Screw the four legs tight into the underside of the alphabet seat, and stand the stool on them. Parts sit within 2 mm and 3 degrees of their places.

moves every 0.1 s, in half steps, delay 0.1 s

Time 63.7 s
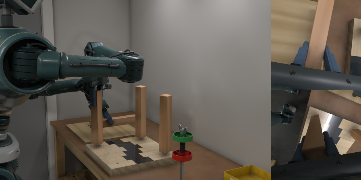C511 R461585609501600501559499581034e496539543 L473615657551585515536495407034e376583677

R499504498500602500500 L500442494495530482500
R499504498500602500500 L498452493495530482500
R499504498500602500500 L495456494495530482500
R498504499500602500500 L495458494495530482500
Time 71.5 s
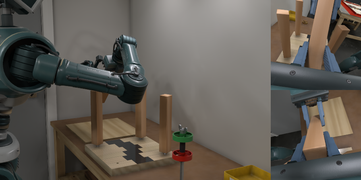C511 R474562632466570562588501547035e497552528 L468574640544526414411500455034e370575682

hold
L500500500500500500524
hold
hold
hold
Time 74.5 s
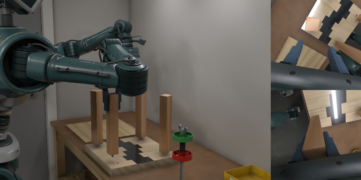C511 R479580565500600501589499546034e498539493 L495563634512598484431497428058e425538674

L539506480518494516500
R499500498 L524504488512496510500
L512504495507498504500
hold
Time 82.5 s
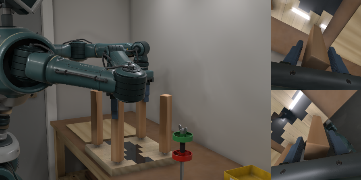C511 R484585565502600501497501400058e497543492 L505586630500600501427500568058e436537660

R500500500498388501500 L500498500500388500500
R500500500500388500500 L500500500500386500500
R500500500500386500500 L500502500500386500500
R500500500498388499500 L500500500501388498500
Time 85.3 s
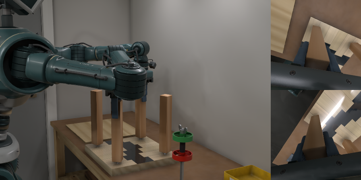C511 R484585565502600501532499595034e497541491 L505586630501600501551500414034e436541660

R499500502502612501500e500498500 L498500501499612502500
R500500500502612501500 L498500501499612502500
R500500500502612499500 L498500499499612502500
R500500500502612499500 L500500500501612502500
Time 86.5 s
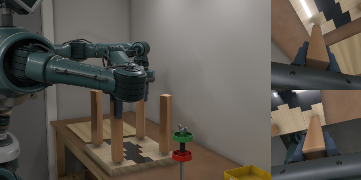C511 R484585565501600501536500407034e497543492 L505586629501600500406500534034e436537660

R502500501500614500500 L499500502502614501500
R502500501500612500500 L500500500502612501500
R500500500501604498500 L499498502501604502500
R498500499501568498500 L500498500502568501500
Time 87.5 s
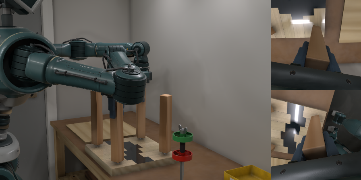C511 R484585565501600501440501420034e496545492 L505586629500600500479500598034e436536661

L499496502
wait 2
R500500500500456500524e501490498 L500496500502456501524
R500500500498410499500 L500496500502410501500
R500500500498390499500 L498498499500390500500
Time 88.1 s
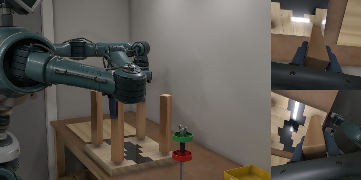C511 R484585565501600501458501409042e496544492 L505585630500600501459500591043e436536661

R500500500498388499500 L498502499500388500500
R500500500500388500500 L500502500500386500500
R500500500500386500500 L501502498500386500500e501514496
R501500498498386499500 L500502500500388500500
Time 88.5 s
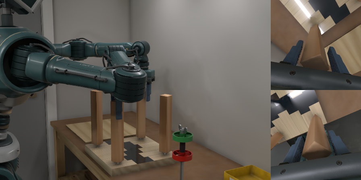C511 R484585565501600501537500407058e497543492 L505585630500600501406500533058e436536660

R500500500498388499500 L500502500500388500500
R500500500498388499500 L499500502500388500500
R500500500500388500500 L500500500501388498500
R500500500500388500500 L500500500501388498500
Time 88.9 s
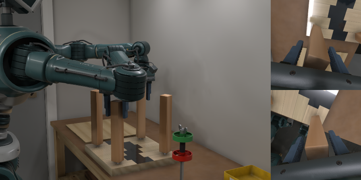C511 R484585565502600500593498464058e497543492 L505585630500600500411500454058e436538660

R500500500498388499500 L500500500500388500500
R500500500498388499500 L500500500500388500500
R500500500498388501500 L500500500500388500500
R500500500498388501500 L500500500501388498500
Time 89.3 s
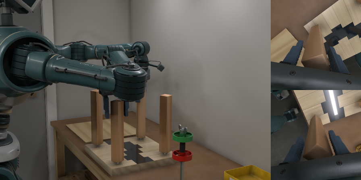C511 R484585565502600501594497534058e497542492 L505585630500600501463501407058e436539660

R500500500498388499500e501492502 L500500500501386498500
R500500500498386499500 L500500500500386500500
R500498500498386499500 L500500500500388500500
R500498500498388501500 L500500500500388500500
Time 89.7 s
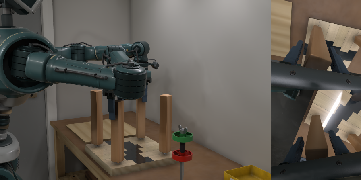C511 R484585565502600501530499595058e497541491 L505585630501600501552500415058e436541660

R500500500498388501500 L498502499500388500500
R500500500500388500500 L500500500500388500500
R500500500500388500500 L500500500500388500500
R500500500498388499500e501494498 L500500500500388500500
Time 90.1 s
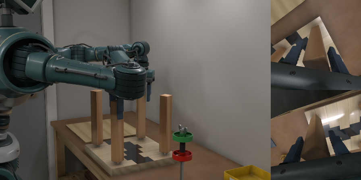C511 R484585565502600501451500587058e497541491 L505585630500600501598500479058e436542659

R500502500498402499472 L500500500500402500472
R500500500500478500500 L500500500500478500500
R500500500500560500500 L500500500500560500500
R500500500500604500500 L500500500500604500500
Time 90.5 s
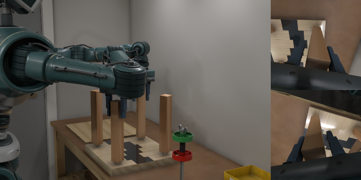C511 R484585565502600501422501562044e497541491 L505585630500600501598500518044e436543659

R500502500502612501500e500498500 L500500500500612500500
R500502500502614501500 L498500499500614500500
R500502500502614501500 L498500499499614502500
R500502500502612501494 L500500500499612502494
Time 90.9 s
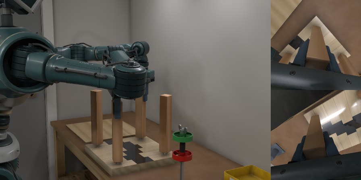C511 R484585565502600501492499600034e497541491 L505585630501600501581499441034e436541660

R500502500502612501500 L500500500501612502500
R499502502502612499500 L500500500501612502500
R499502502502612499500 L498500501500614500500
R500502500502612499500e500496500 L498500501500614500500
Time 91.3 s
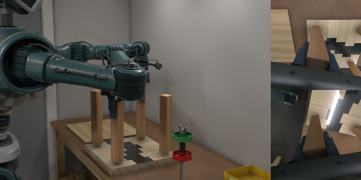C511 R484585565502600500567498575034e497542492 L506585629501600501512500401034e436540660

R500502500502614499500 L500500500501612502500
R500502500502614499500 L500500500501612502500
R500502500502612499500 L499500502501612502500
R500502500502612499500 L498500501500612500500
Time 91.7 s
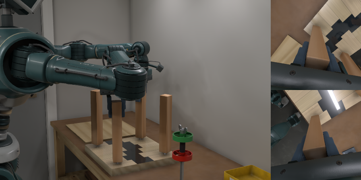C511 R484585565502600500600498502034e497542492 L505586630501600500436501423034e436538660

R500502500502612499500 L498500501502612501500
R500502500502612499500 L500500500502614501500
R500502500502612499500 L500500500501614502500
R500502500502614499500 L500500500501612502500
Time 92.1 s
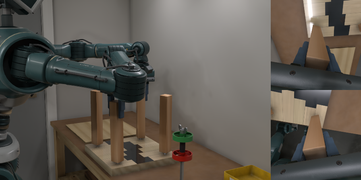C511 R484585565501600500577499436034e497543492 L505586630501600500401501485034e436537661

R500502500502614499500e499498498 L499500502502612501500
R500502500501612498500 L499500502500612500500
R500502500501612498500 L499500502501614502500
R500502500501612498500 L500500500502614501500
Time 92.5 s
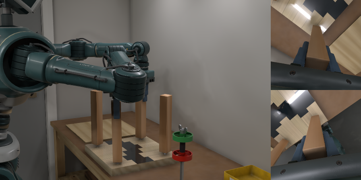C511 R484585565501600501496501400034e496543492 L505586630501600500428500569034e436536661

R500502500501598498524 L498500499502598501524
R500502500501522498500 L499500502502520501500
R500502500498438499500 L500500500500438500500
R500500500498394499500 L501500498500394500500e501508498
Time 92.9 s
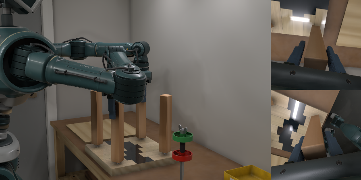C511 R484585565501600501459502409048e496544492 L505586630500600501459499591053e436535661

R500498500498386499500e502490501 L500500500500386500500
R500498500498384499500 L500500500500386500500
R500500500498384499500 L500500500500386500500
R500502500500386500500 L500502500500384500500
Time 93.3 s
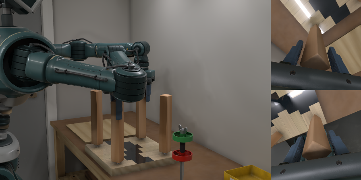C511 R484585565502600500529500404058e497543492 L505586630500600501409500542058e436537660

R500500500500386500500 L500500500501384498500
R500500500498386499500 L500500500501386498500
R500500500498384499500 L500500500500386500500
R502500501498384501500 L500500500498386499500e500510500
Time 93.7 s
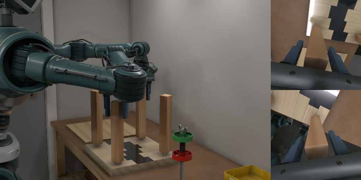C511 R484585565502600501594498467058e497543492 L505586630500600501413501452058e436537660

R502500501498386501500e502490501 L500500500501386498500
R500500500498386499500 L500500500500384500500
R500498500500386500500 L500500500500384500500
R500500500498386499500 L500500500500386500500
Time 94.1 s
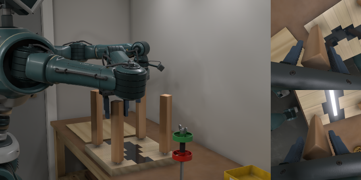C511 R484585565502600501592498538058e497542492 L505586630501600501467501406058e436539660

R500500500498400499472 L500500500500402500472
R498500499500478500500 L500500500500478500500
R500500500502562501500 L500500500500562500500
R500500500502606501500 L500500500500606500500
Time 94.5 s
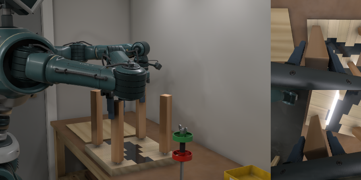C511 R484585565502600501563498578044e497542491 L505586630500600500516500401043e436540660

R500500500502614501500e499498502 L500500500500614500500
R500500500502614501500 L500500500500614500500
R500500500502614501500 L500500500500614500500
R501500498502616499494 L500500500500614500494
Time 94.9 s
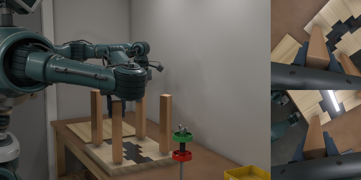C511 R484585565502600501600498507034e497542492 L505586630500600500439501421034e436538660

R500500500501616498500 L500500500500616500500
R500500500500614500500 L500500500500616500500
R498500499500614500500e501498502 L500500500500614500500
R499500498502614499500 L498500499500614500500
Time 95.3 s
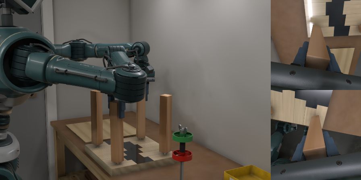C511 R484585565501600500572499431034e497543492 L505586630500600500400500492034e436537660

R498500499502614499500 L498500499500616500500
R498500499500616500500 L498500499501616502500
R498500501500616500500 L498500499501614502500
R498500499502614499500 L498500499501614502500
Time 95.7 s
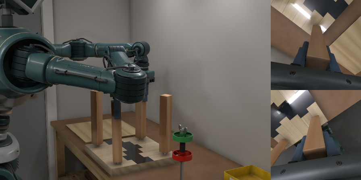C511 R484585565501600501497501400034e497544492 L506586630500600501427500569034e436536661

R498500499502606499500 L498500499499608502500
R498500501500568500500 L498500499501568502500
R498500501500526500500 L498500501501526502500
L498500501
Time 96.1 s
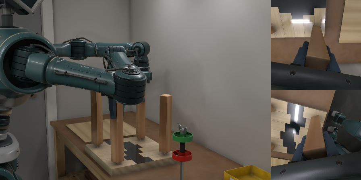C511 R484585565501600501440501420034e496545492 L506586629500600501480499598034e436536660

hold
R498500501500492500524 L498500501500492500524
R498500501500454500500 L498500501500454500500
R498500501498412499500e502490501 L498500499500412500500
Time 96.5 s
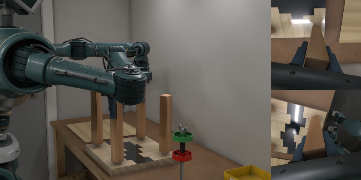C511 R484585565501600501443502418034e496545492 L505586630501600500475500597043e436536661

R498500501498390499500 L501500498500392500500
R499500502498386499500 L500500500500388500500e501508498
R500500500500386500500 L500500500500388500500
R502500501498386499500 L500500500500388500500
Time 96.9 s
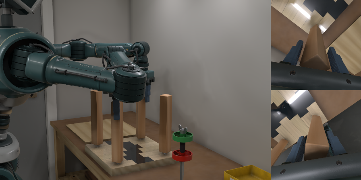C511 R484585565502600501517500401056e497543492 L505586630500600501415500552058e436536661

R500500500498388499500 L500500500500388500500
R500500500498388499500 L500500500500388500500
R500500500498388501500 L500500500500388500500
R500500500498388501500 L500500500500388500500
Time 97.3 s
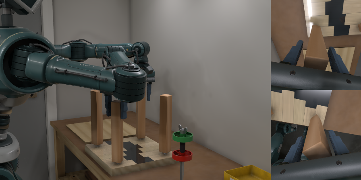C511 R484585565502600500584498445058e497543492 L505586630500600501403500474058e436537660

R500500500500388500500 L500500500500386500500
R500500500500386500500e500492494 L500500500501386498500
R500500500498386499500 L500500500501388498500
R500500500498388499500 L499500502500388500500
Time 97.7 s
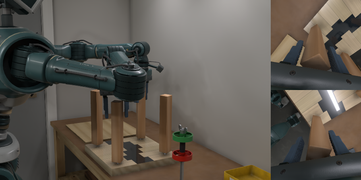C511 R484585565502600501597498524058e497542491 L505586629501600501454501411058e436538660

R500500500498388499500 L499500502500388500500e501516496
R500500500498388501500 L501500498500388500500
R500500500498388501500 L501502498501388498500
R500500500498388499500 L500502500501388498500
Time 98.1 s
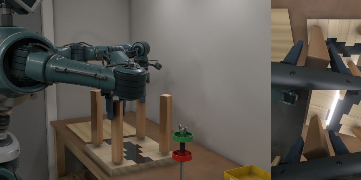C511 R484585565502600501549499587058e497542492 L505586630500600501533500405058e436541660

R500500500498388499500 L500500500500388500500
R500500500498388499500 L500498500500388500500
R500500500498388501500e501494496 L500500500500388500500
R500500500498388501500 L500500500500388500500
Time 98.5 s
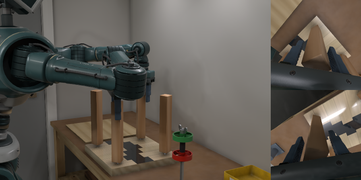C511 R484585565502600501470500595058e497542492 L505586630501600501591500459058e436542659

R500500500498388499500 L500500500500386500500
R500500500500402500472 L498502499500402500472
R500500500500478500500 L500502500500478500500
R500500500500560500500 L500500500500560500500
